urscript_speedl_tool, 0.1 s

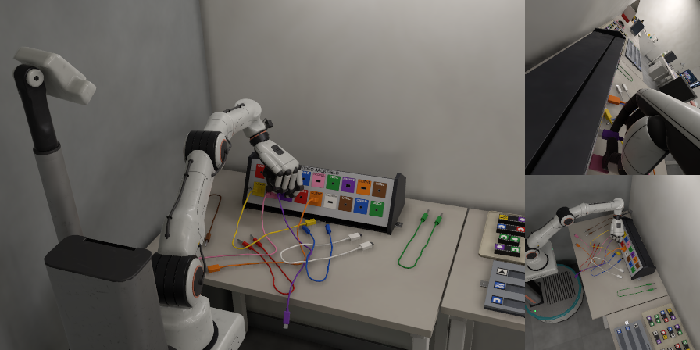R -13 1103 1779, -10 99 -14, 84 1 -55, 0, tips 24 52 153, 25 82 157, 9 64 89, -14 61 80, -31 59 72. Base. Camera 1178, -3 50 87, 100 7 0

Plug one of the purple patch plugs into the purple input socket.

speedl(in_tool([0.005, 0.000, 0.008, 0.31, 0.04, 0.06]), a=5)
rq_move(255)
set_thumb([-0.016, 0.008, -0.014])
set_index([-0.009, 0.013, 0.017])
set_middle([0.000, 0.000, 0.000])
set_ring([0.000, 0.000, 0.000])
set_little([0.000, 0.000, 0.000])
set_base([0.000, 0.000, 0.00])
